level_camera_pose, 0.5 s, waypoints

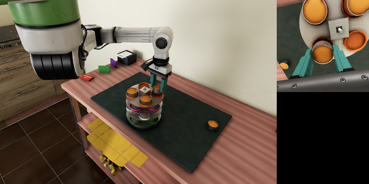R 103 471 684, 0 100 0, -74 0 68, 46. Base. Camera 684, 1 59 80, 100 -2 0
R526618421500600500426500568046 B500500500

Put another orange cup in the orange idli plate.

R526622421500600500426500568041
